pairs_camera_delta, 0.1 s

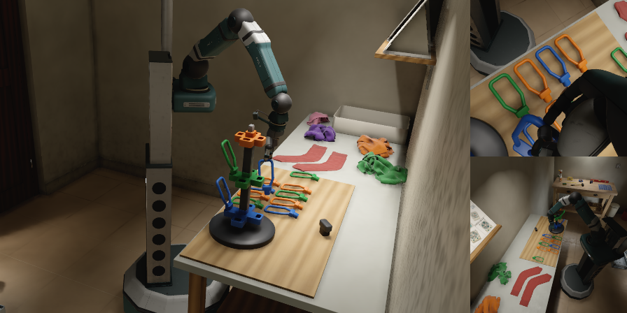R 118 23 1692, -22 96 -18, 7 20 98, 0, tips 18 34 107, 19 53 109, 7 45 63. Base. Camera 1727, 7 -92 -39

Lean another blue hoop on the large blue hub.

position x=-25 y=+5 z=-39 rotation rx=+1.5 ry=+9.7 rz=+7.1 thumb thumb_x=+1 thumb_y=+8 thumb_z=-4 index index_x=+1 index_y=-8 index_z=-4 middle middle_x=+0 middle_y=+0 middle_z=+0 | base forward=+0 left=+0 turn_left=+0.0
